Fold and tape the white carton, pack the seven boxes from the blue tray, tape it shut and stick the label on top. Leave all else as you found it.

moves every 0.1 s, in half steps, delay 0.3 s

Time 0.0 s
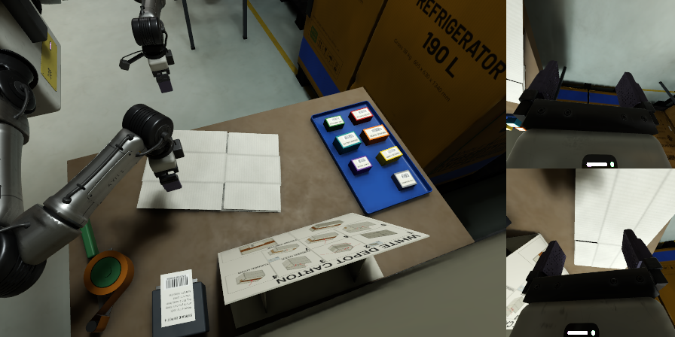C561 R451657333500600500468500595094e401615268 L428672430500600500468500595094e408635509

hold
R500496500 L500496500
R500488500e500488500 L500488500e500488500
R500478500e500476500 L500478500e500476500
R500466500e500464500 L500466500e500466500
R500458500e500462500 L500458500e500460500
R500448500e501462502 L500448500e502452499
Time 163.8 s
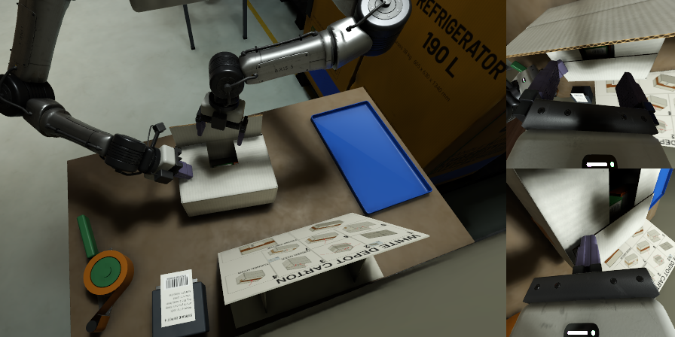C561 R461669339567573513572432515000e359632373 L483648355487598486597510479094e566584381

L463486511475528509500
L458494511475528509500
L457500512475530509500
L459510513475530509500
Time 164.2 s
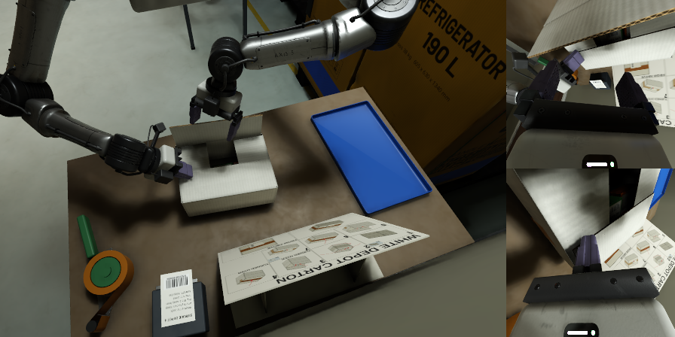C561 R461669339567573513572432515000e358632372 L477641356476592471589509455094e568581381

L464520510475528509500
L475540504479522507500e496540509
L486554494482516505500e497540511
L497542470490510503500
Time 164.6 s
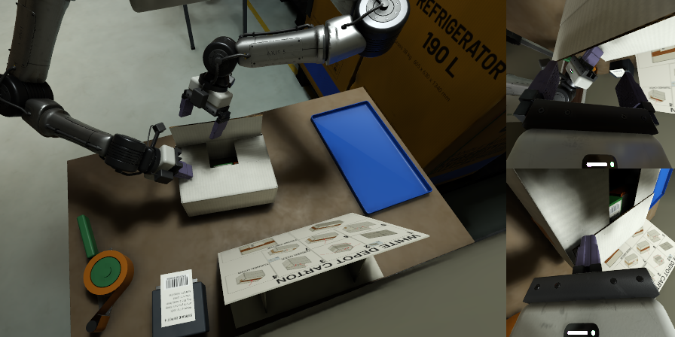C561 R461669339567573513572432515000e358632372 L469642358463584461577504436094e566585381

L507522446
L512512437
L511518444500498500492
L510522451
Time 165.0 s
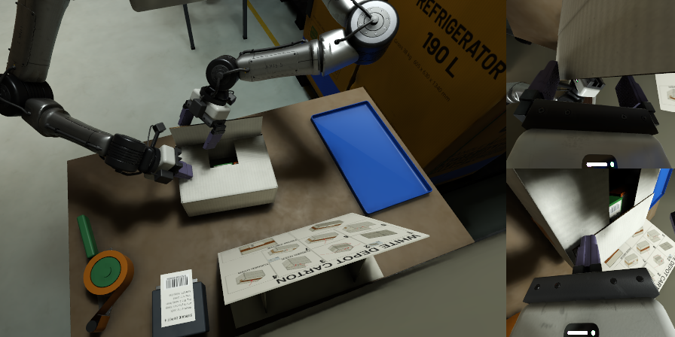C561 R461669339567573513572432515000e359631372 L466650355456579457569500428094e565592382

L510524459500496500491
L510528468499490498500
R497508499 L511528474499484498497
R499488498 L507520483499486498500
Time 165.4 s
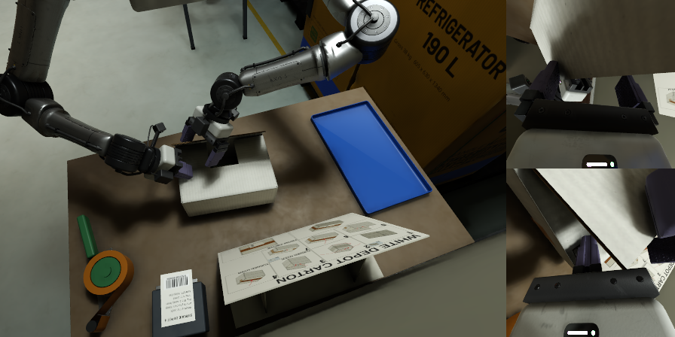C561 R461669339567573513572432515000e359631372 L468654344455579458569501428089e564590381

R498466496 L504510491499492498492e495506498
R500450491 L502504495499494498500
R501448486 L503506494498492496494
R504444482 L504512495499486498500
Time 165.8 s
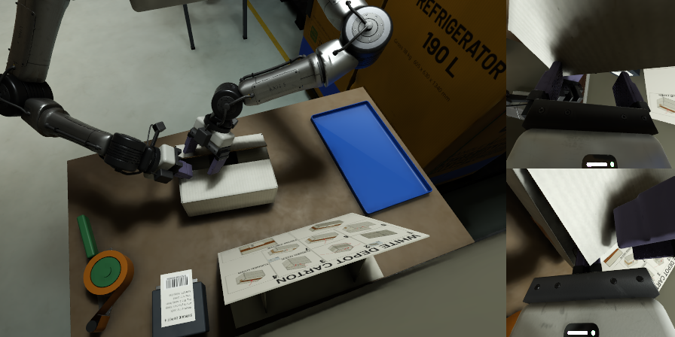C561 R461667339566574513572433515000e359631372 L469659341458579455574501433079e563595382

R496442480500500500540 L504520495499482498500
R461452473498500501540 L505530497499478498500
R418470467496500502540 L502536499499478498500
R393488462484500509540 L500540500500480500500
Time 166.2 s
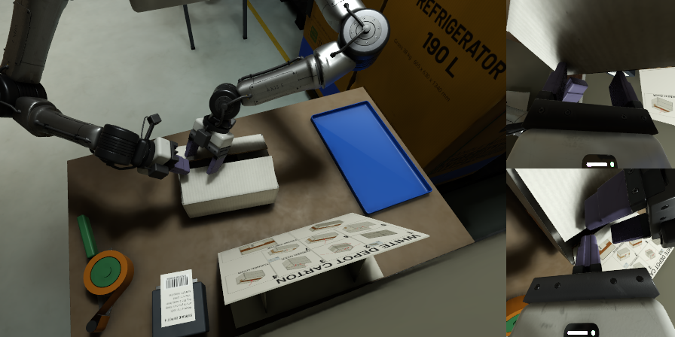C561 R461656336566574513573433515000e358628368 L469660340461579452579501438070e562596382

R393500462474498514540 L498538501500486500497
R399510459466498516540 L498532501
R399516459464498517540 L499524503
R397520460465498519535 L499516503
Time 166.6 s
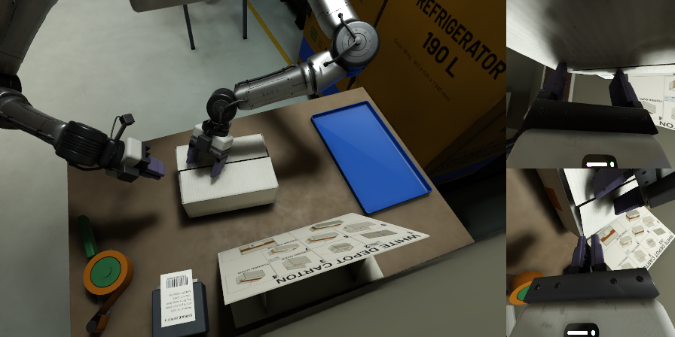C561 R445651328563578507575437520011e348619368 L470666339468579447586500449069e560604384

R399518459465500519500 L501516502
R399520456465500519500
R400524458465500519500
R406536460467500518500 L501516502501498497500
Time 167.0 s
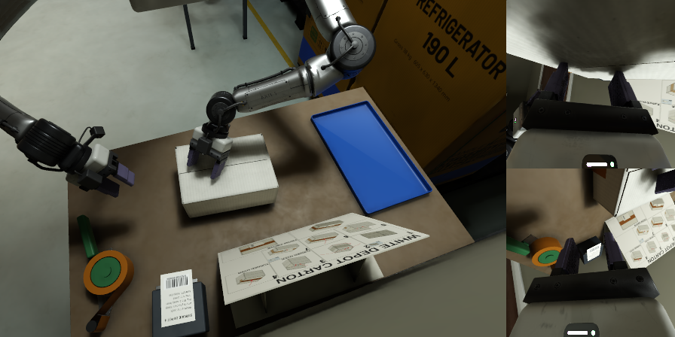C561 R424654319553584487582454535047e335608373 L470668340469578446587500450067e559606386

R411552461466498516500
R422566465464498517500
R433576468465500519500
R450588475472500515500
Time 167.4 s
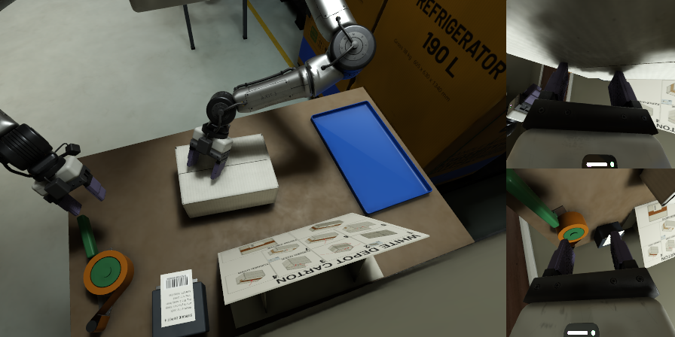C561 R404660310542584465586475545059e327598379 L470668340469578446587501450067e559606386

R465590480477500512500
R482562492486500508500
R493526499
hold
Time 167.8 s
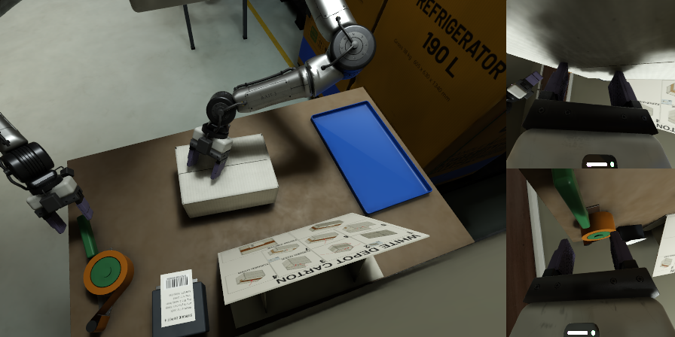C561 R392674304534579448587494549059e327602383 L470668340469578446587501450067e559606386

hold
R510520485
R518542470
R523552463
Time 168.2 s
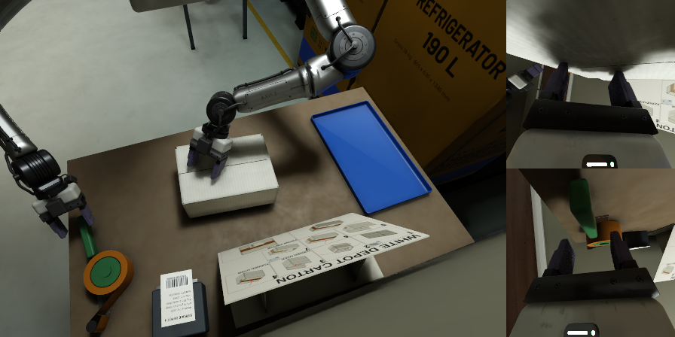C561 R389682302532576443587500549059e329608385 L470668340469578446587501450067e559606386

R518550465
R514542472
R511532478
R506516490
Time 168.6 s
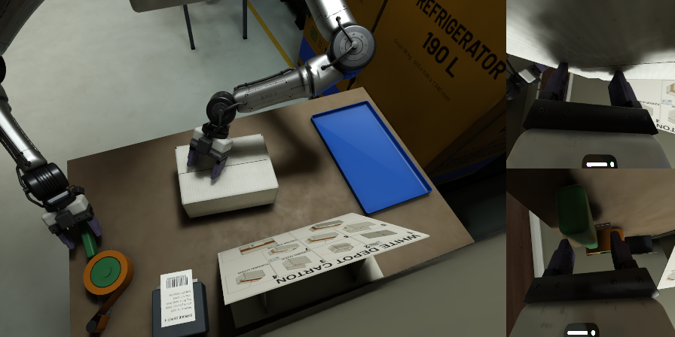C561 R392689297532576444587500549059e335615382 L470668340469578446587501450067e559607386

R501506497
hold
R498500501500500500460
R499500503500500500460
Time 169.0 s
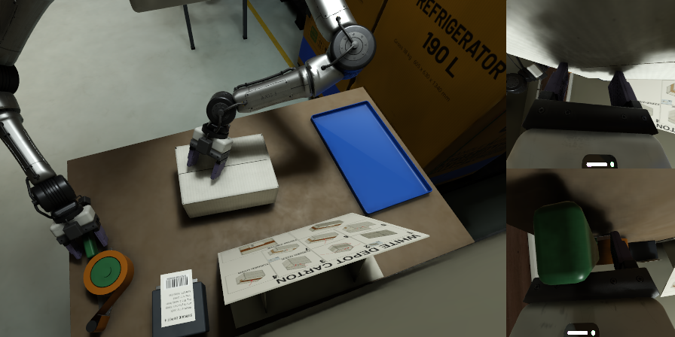C561 R395695292532576444587500549059e341620378 L470668340469578446587501450067e559607386

R499500503500500500460
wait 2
R498500501500500500460
R498500501500500500460
hold
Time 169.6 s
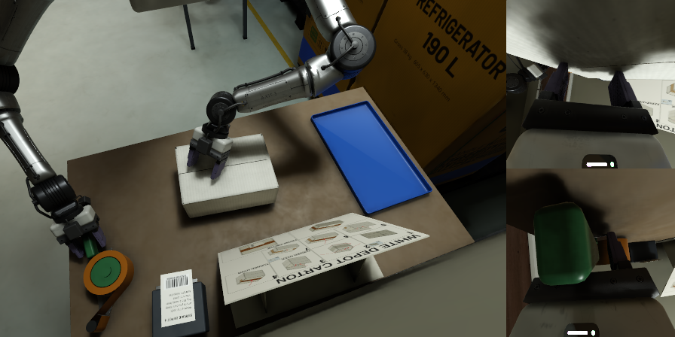C561 R395695292532576443587500549045e341620378 L470668340469578446587501450067e559606386

hold
hold
hold
hold
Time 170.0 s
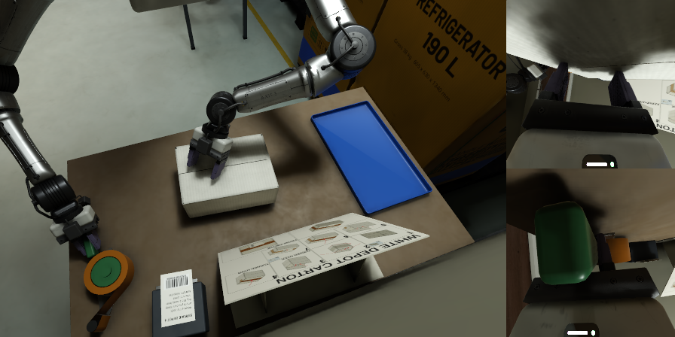C561 R395695292532576443587500549022e341620378 L470668340469578446587501450067e559606386

hold
hold
R499502503
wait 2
R502458504
R506414506
R514386506504500500500
R525388512513500502500
R539392518518502504500
R549400524523504506500
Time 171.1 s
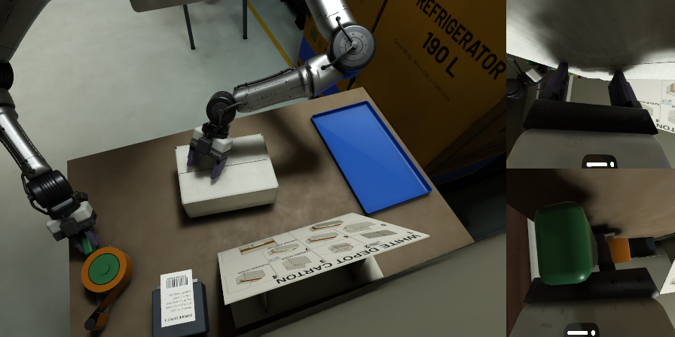C561 R395687293531577444587501549022e338616379 L470668340469578446587500450067e559607385

R561410529526504506500
R567416532526502506500
R573418534526502506500
R574418535526504506500
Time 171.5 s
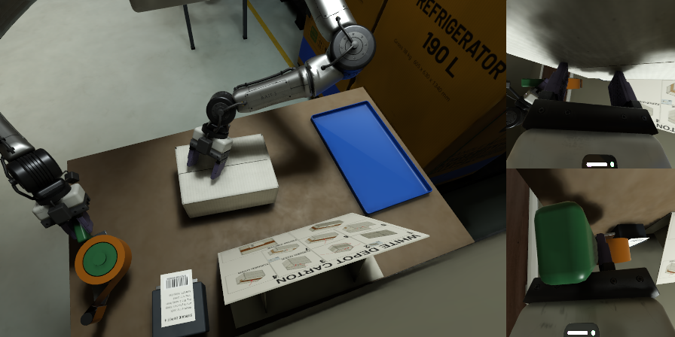C561 R402666297526586455588498547022e334607374 L470668340469578446587501450067e559606386

R574420535526504506500e550504446
R574420535526502506500e557504442
R575424534526502506500e567506439
R580426534526504506500e575502437
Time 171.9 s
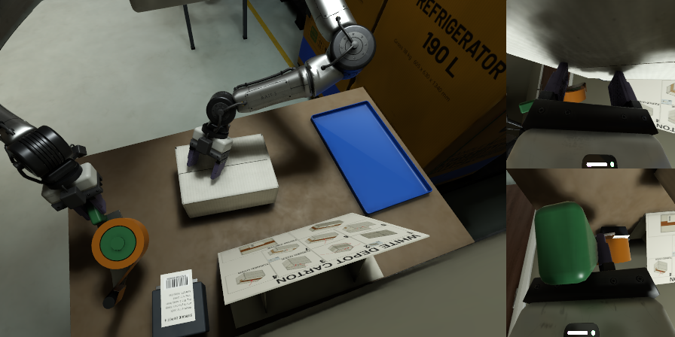C561 R414652303519594472589495545022e342608365 L470668340469578446587501450067e559607386

R587434535526504506500e575482432
R591442535526504506500e576462430
R597454532526502506500e579450431
R600462530523502506500e583444435
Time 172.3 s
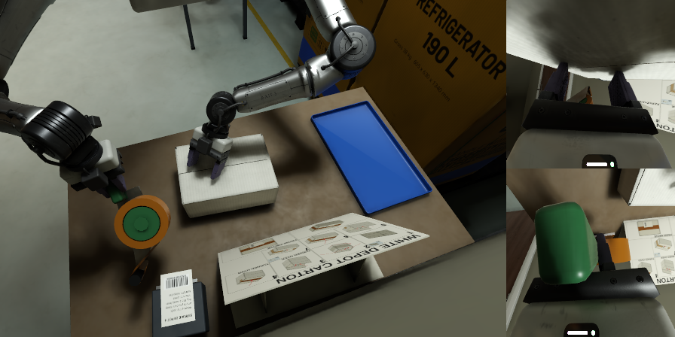C561 R431635312511599494591492541022e356609352 L470668340469578446587501450067e559607385

R604472528518504504500e583446444
R605480527513504502500e585448452
R607488526513502502500e594466463
R609490525513502502500e600472471
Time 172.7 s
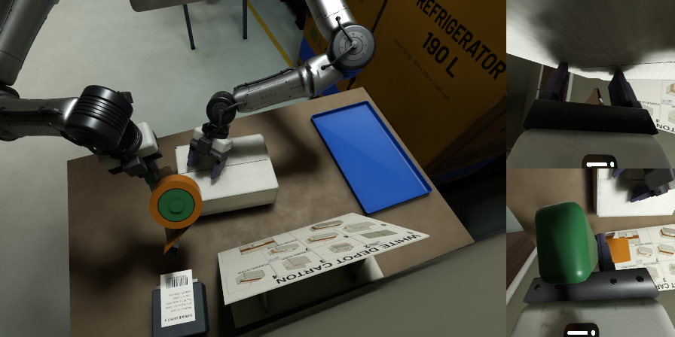C561 R451626319505599513592491537022e373600338 L470668340469578446587501450067e559606386

R609490525510502502500e602474479
R608488524510502502500e604480487
R606488525510500502500e607490497
R606488525511500503500e609494505
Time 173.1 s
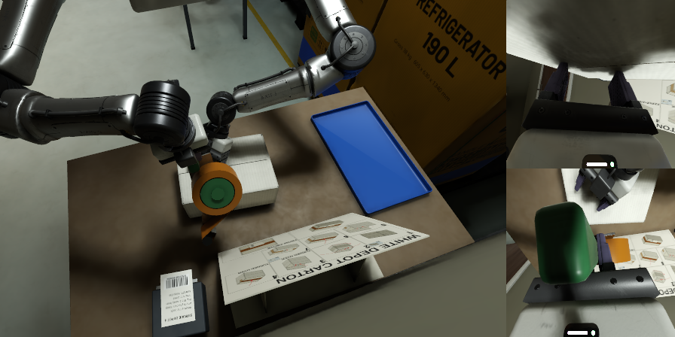C561 R470623324502597523593490534022e393592330 L470668340469578446587501450067e559607385

R606488525510502502500e608490510
R606488525513502502500
R605488527519504506500
R605490530526504506500
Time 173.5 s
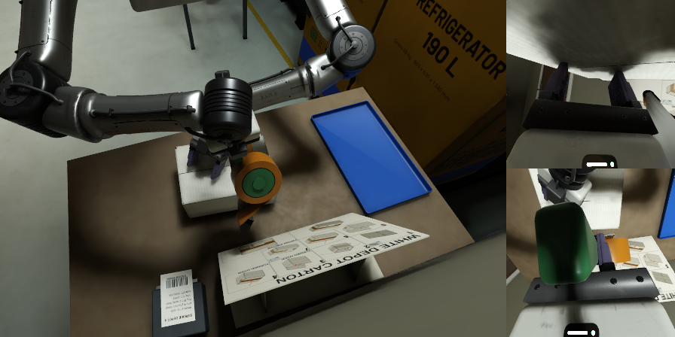C561 R496621331499595532594490533022e416589329 L470668340469578446587501450067e559606386

R605496535532504508500
R597504541532504510500e623476561
R570524558532504508500e589494552
R539546572530504509500e548526542
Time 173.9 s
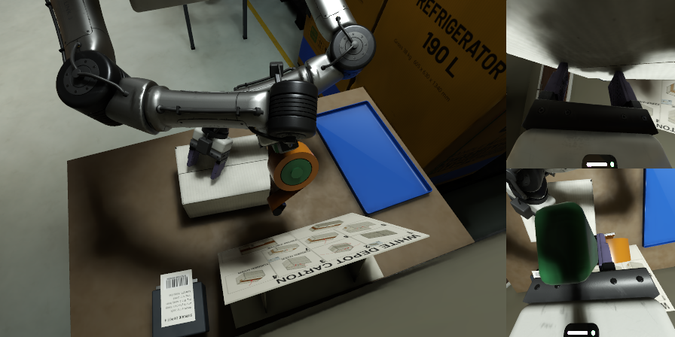C561 R515619336495590543595491530022e441587335 L470668340469578446587501450067e559606386

R500562580531504511500
R476560574530504509500
R474538544519504506500
hold
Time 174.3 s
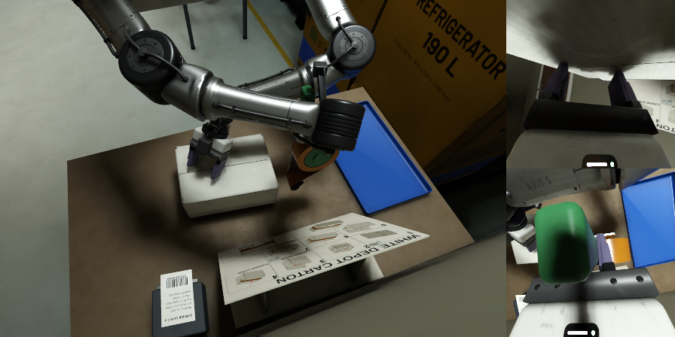C561 R532622346491577563596491525022e461587347 L470668339469578446587501450067e559606386

R500498500
hold
hold
R500502500498500510500
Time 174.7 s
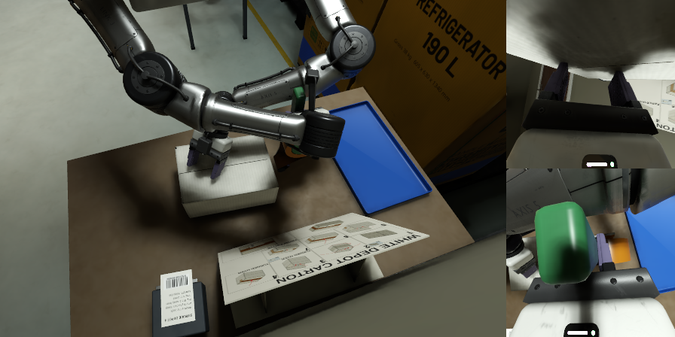C561 R529632359488565575598494521022e457597348 L470668340469578446587500450067e559606386

R502504499497500520500e527480513
R496502497497500515500
R486498496e489488488
R479496495e475496479
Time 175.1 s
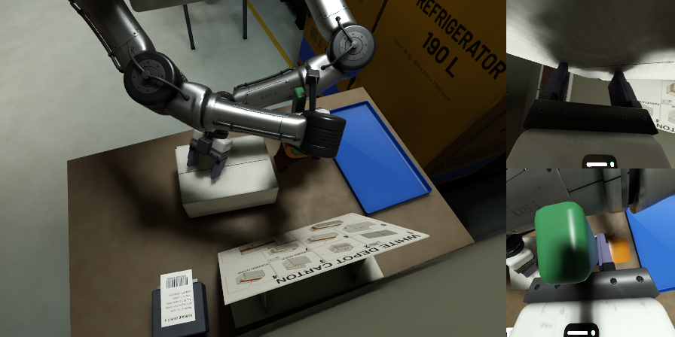C561 R530632358488565575598494521022e458597348 L470668340469578446587501450067e559606386

R479496495e480500484
R484498495e488500491
R489498497
R493488499
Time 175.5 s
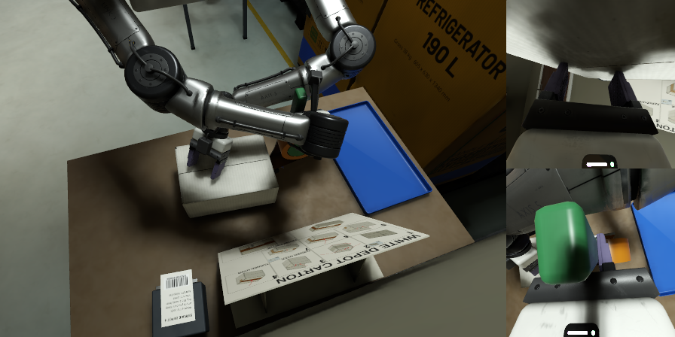C561 R528632358483565574598501521022e458595347 L470668340469578446587501450067e559606386

R495474498
R495462498
R494458497e502468490
R495460498e501460488
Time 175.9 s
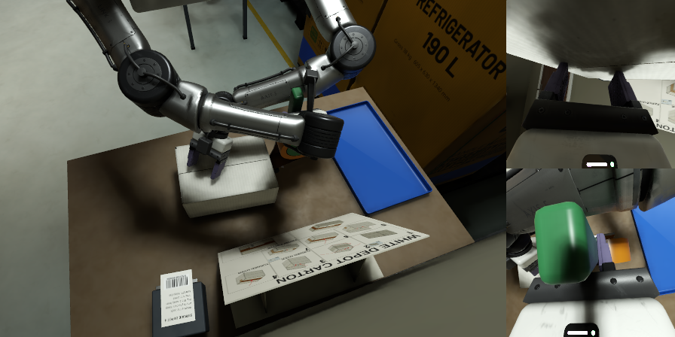C561 R527631358484565574598499521022e455595346 L470668340469578446587501450067e559607385

R494466497e502466490
R492472498e501478493
R492476498498500505500
R493484499501500502500
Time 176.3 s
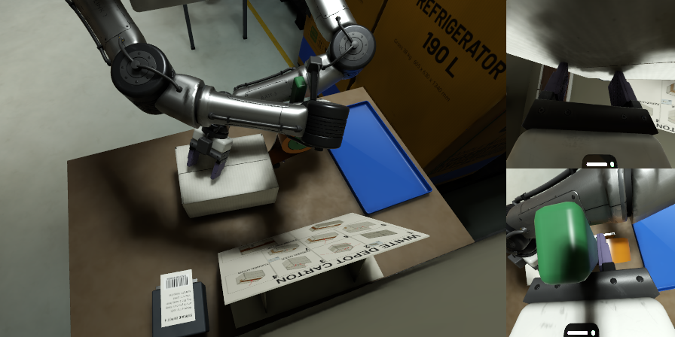C561 R527623358484565575598499521022e455590343 L470668340469578446587501450067e559607386

R495486498
R493490499503500496500
R490494498502500495500
R483498498502500495500
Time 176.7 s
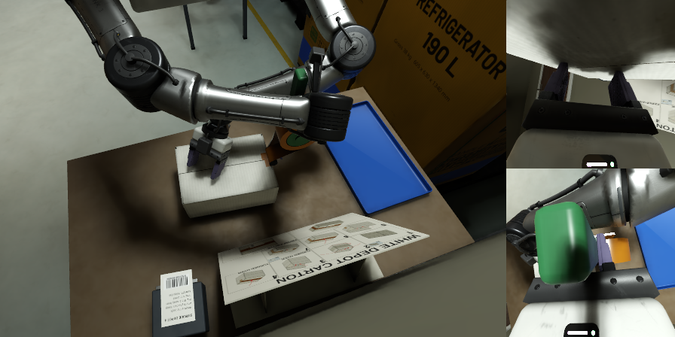C561 R526619357482565574598502521022e454587342 L470668340469578446587501450067e559607385

R470498495502500495500
R457496491501500493500
R446496488502500492500
R443496487502500492500
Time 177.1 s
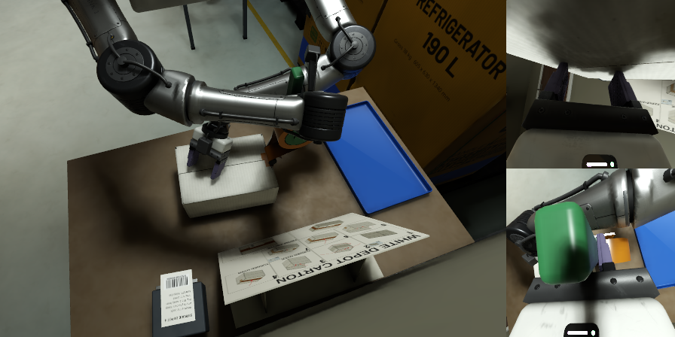C561 R524618357484565575598499521022e451587340 L470668340469578446587501450067e559607385

R447498490502500492500
R468498495
R487498498
hold
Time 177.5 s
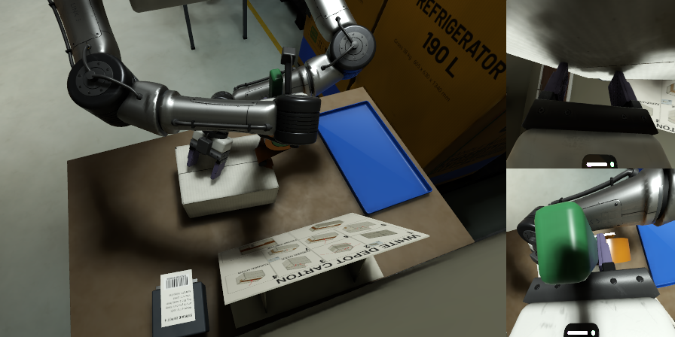C561 R513617355488565575598494521022e439590335 L470668340469578446587501450067e559607385

hold
hold
L501502502501498497463
L501490506e499488494
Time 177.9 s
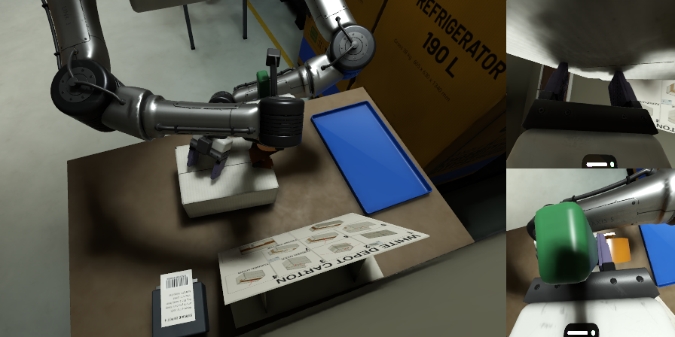C561 R509617354489565576597492521022e434591334 L470668340469578446587501450067e559607385

L503484526500496500500e505494502
L503486548500494500500
L502494563500494500500
L501494565500496500500
L500494564500496500500e509518516
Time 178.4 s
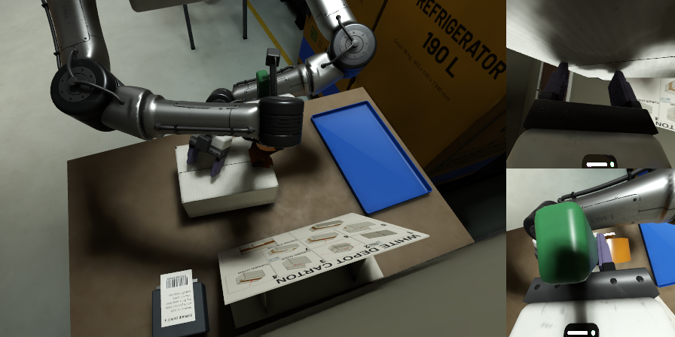C561 R509617354489565576597492521022e434591334 L470666342470579446587500451066e560605385

L502496558500496500500e505516513
L501506536500496500500
R495498498501500497500 L500516513
R460498490502500487500e448504487 L500522500
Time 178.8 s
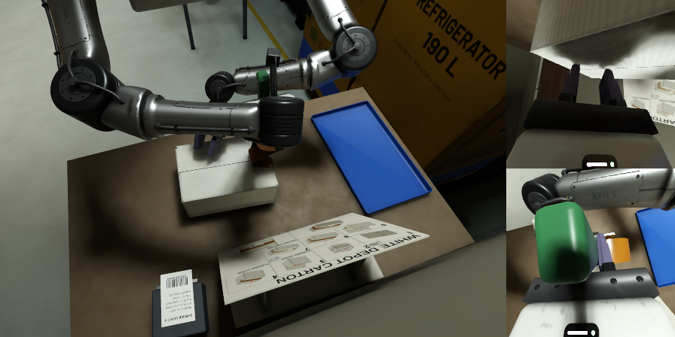C561 R509617354489565576597492521022e434591334 L470664354472579445589500454034e562610389

R422498481505500479500 L499520498
R399500477506500474500 L497512499
R397502478505500472500 L497506499
R400504479507500471500 L500504500
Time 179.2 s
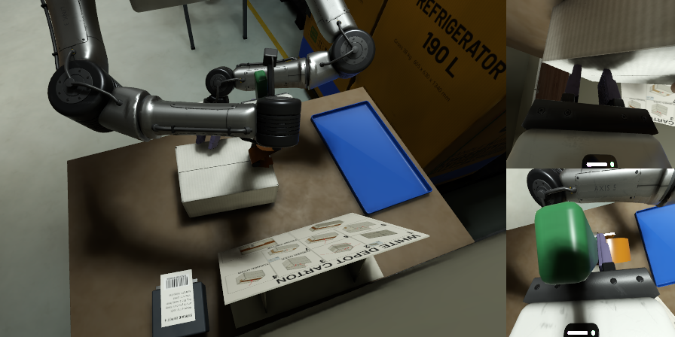C561 R507617354491564576597489521022e430591333 L471667360473579445590500456030e562613391

R400508479507500471500
R401510481505500472500
R401512481505498472500e390512523
R403516480507498471500
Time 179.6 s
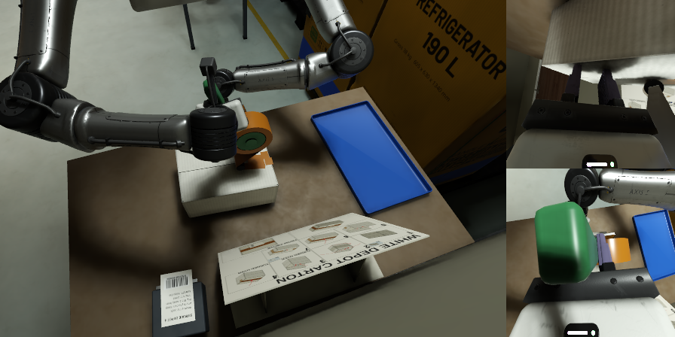C561 R486617349504562579593469520022e404597331 L470668360473579444590500456030e562613392

R403518480507500471500
R403522480505500472500
R403524480505500472500
R405524479505500472500
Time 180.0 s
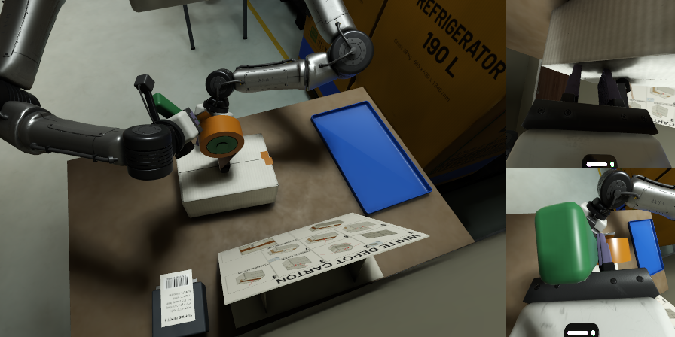C561 R465620344515556581584450519022e381600336 L470668360473579444590500456030e562613392

R403524480506500474500
R405526480505498475500
R404528481505498475500
R404526481504500478500
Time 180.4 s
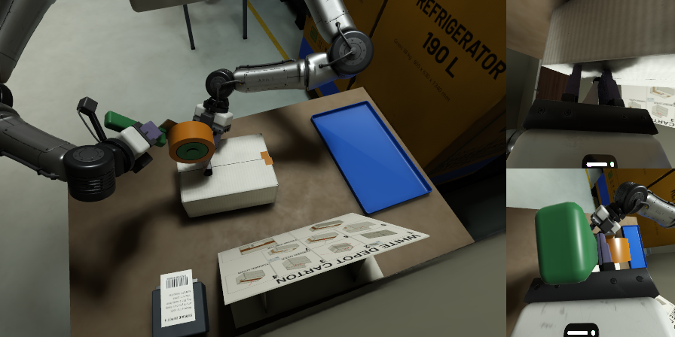C561 R444625340526548584573433516022e363602344 L470668360473579444590500456030e562613392

R408522481504500482500e457488530
R436514487503500489500e473486517
R467506493
R486498496
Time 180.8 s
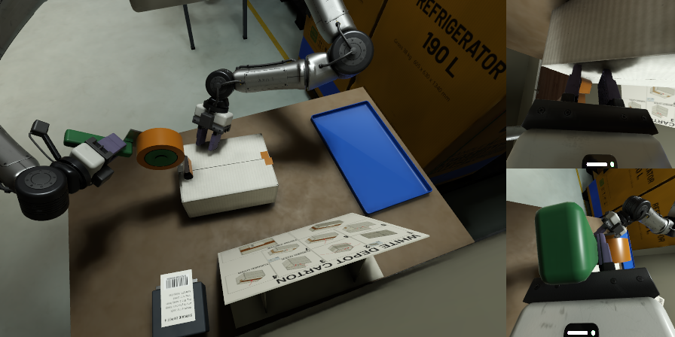C561 R427630336533541585561422514022e350602353 L470668360473579444590500456030e562613392

R494496497
R499496498
hold
R504498500
